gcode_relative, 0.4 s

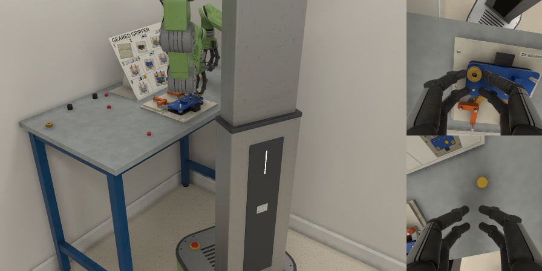R 548 -149 92, 0 1 -100, 20 -98 -1, 16, tips 19 -16 147, 18 16 146, -18 16 146, -18 -16 147. L 355 10 62, 0 0 -100, -53 85 0, 24, tips 19 20 146, 18 -20 146, -18 -16 145, -18 16 145. Base. Camera -1185 742 776, 79 -39 -48, -45 -89 -1

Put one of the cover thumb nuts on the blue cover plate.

T2 G91 G1 X-0.2 Y-0.2 Z-2.6 A0.0 B0.0 C-0.8 S9.7
T2 M100 (thumb) 0.0 -1.1 -0.4
T2 M100 (index) 0.0 1.7 -0.4
T2 M100 (middle) 0.0 2.3 -0.4
T2 M100 (ring) 0.0 -2.4 -0.6
